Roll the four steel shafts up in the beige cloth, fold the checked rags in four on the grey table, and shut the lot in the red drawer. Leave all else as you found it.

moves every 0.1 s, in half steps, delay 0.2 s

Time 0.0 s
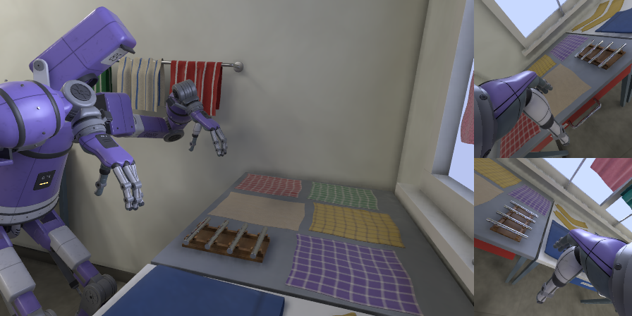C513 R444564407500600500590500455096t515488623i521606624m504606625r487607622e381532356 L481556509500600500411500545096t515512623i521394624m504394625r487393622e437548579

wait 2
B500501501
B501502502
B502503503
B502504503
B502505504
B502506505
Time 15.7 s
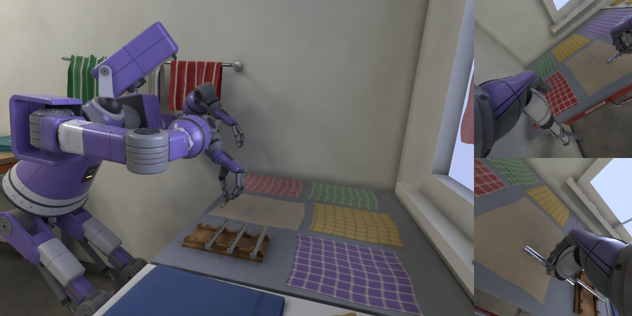C513 R506584481496599486596500472007t515535624i521558626m505558625r488554621e458538424 L497556555500600500404500527096t515512623i521394624m504394625r487393622e441548616

R519508541
R518508536
R516508532
R512512528497498500500t501514495i499492497m500497499r500498499
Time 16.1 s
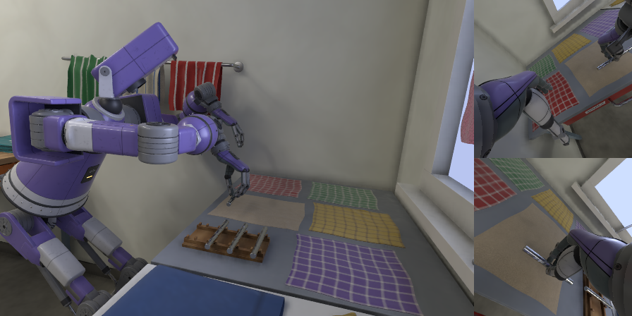C513 R510586490496599486596500472007t515536624i522558626m505558625r488553621e461538434 L497556555500600500404500527096t515512623i521394624m504394625r487393622e441548616

R510518524t502512495
R509520517500500500500t500494503i499502502m499502502r500499501
R506522508t500497503i499498501m499499502r500499501
R501520504i499497500m500498501
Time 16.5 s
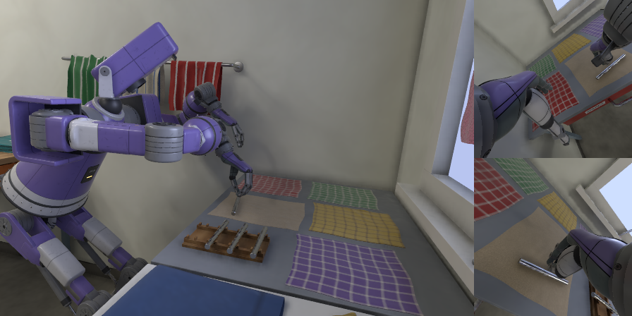C513 R513589495496599485596500473000t515545622i522553625m505554624r488552620e462539439 L497556555500600500404500527096t515512623i521394624m504394625r487393622e441548616

R500518503t500502500m500495500
R501514501t501508497i500494498m500498499
R500508500t502515494i499490496m500497498
Rt503520492i499487495m500496498
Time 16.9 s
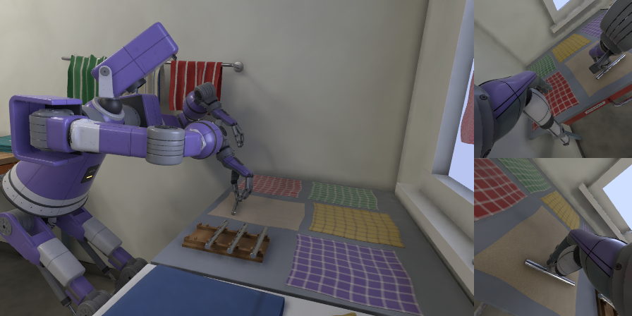C513 R513592496496599485596500472000t514541624i521552626m504551625r488551621e462541440 L497556555500600500404500527096t515512623i521394624m504394625r487393622e441548616

R500500500m500496498
Rt503516493
Ri499488495m501496498
hold
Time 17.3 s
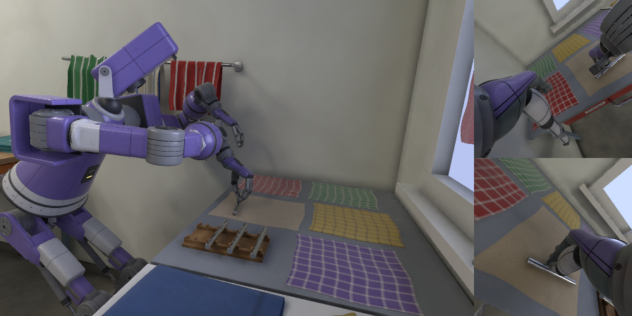C513 R513592496496599485596500472000t514546623i522551626m503551625r488551621e462541440 L497556555500600500404500527096t515512623i521394624m504394625r487393622e441548616

Ri498489495
Rt501507496i498494497m500498499
Rt500498499i499499499m500501500
Rt500497499i500500501m500502500r500501500
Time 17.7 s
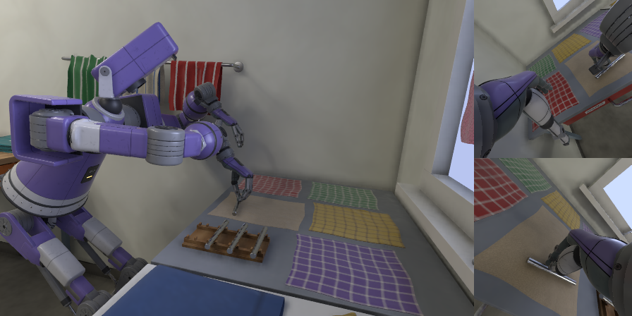C513 R513592496496599485596500472000t514545623i522551625m504551625r488551621e462541440 L497556555500600500404500527096t515512623i521394624m504394625r487393622e441548616

R500498497501498499500t500491501i501507502m500507501r499507501
R499498496503496500500t500484501i500518502m500514501r500513501
R498496493504496499500t500483501m500512500r500516500
R497496492507494498500t501488501i499514500m500510500r500510499
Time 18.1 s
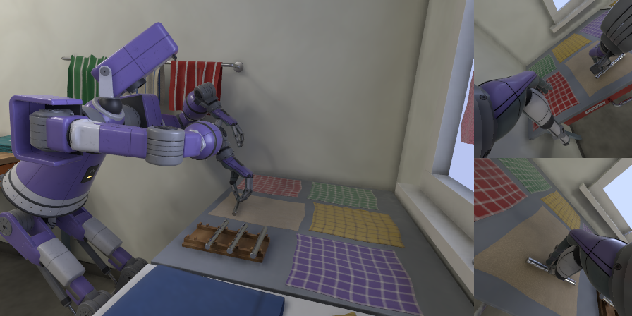C513 R513592496496599486596500473008t514536623i523558627m504559625r487558622e462541439 L497556555500600500404500527096t515512623i521394624m504394625r487393622e441548616

R496494490507492498500i499503498r500506499
R494494489508490500500t501499500r500502500
R496496487510492498500
R497500486510492498500t500501500
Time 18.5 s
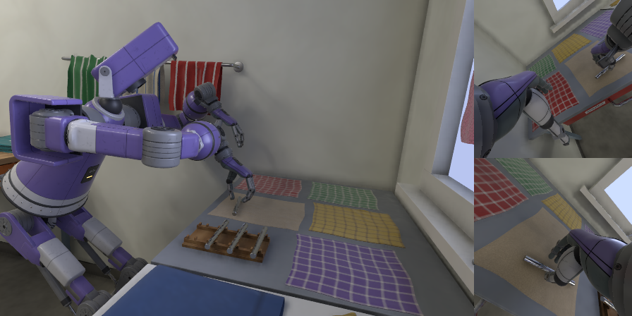C513 R513591494498600491598500479029t514524624i522569626m504569625r487568621e461541433 L497556555500600500404500527096t515512623i521394624m504394625r487393622e441548616

R497502489508490497500i499500500
R497502489507490498500
R497504489507492498500
R498504490506494500500
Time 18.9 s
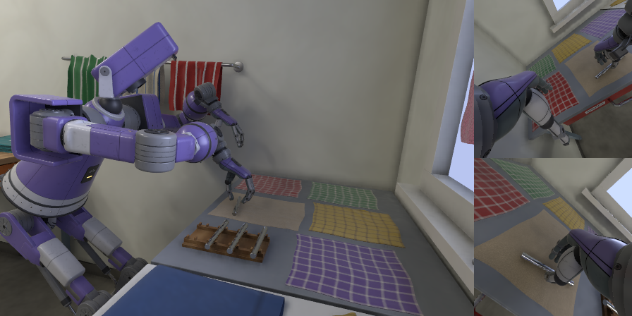C513 R512591492500600497599500485029t515525624i521569625m504569625r487569622e459542426 L497556555500600500404500527096t515512623i521394624m504394625r487393622e441548616

hold
R500500497503498500500
hold
hold
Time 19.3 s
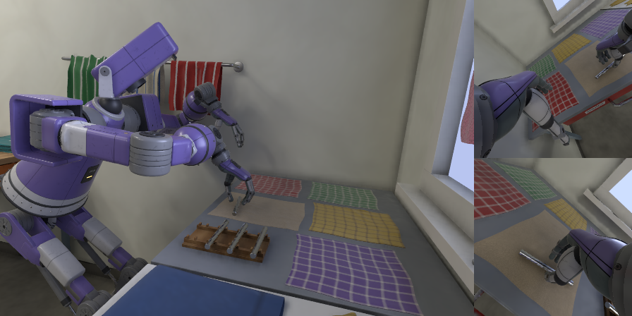C513 R512592491500600500599500488028t515525624i521569625m504569625r487569622e458543423 L497556555500600500404500527096t515512623i521394624m504394625r487393622e441548616

hold
R500502500
R500506500
R500510500
R500512500
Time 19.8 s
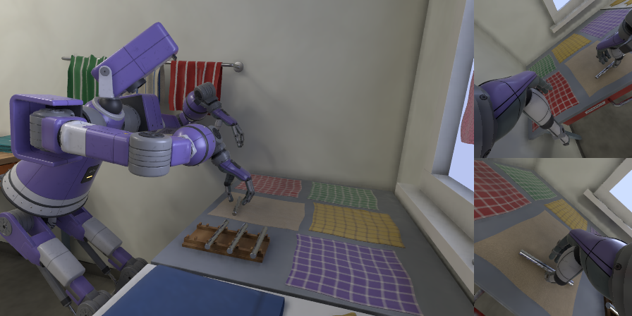C513 R512592491500600500599500488028t515525624i521569625m504569625r487569622e457543423 L497556555500600500404500527096t515512623i521394624m504394625r487393622e441548616

R500512500
R500512500
R500510500
hold
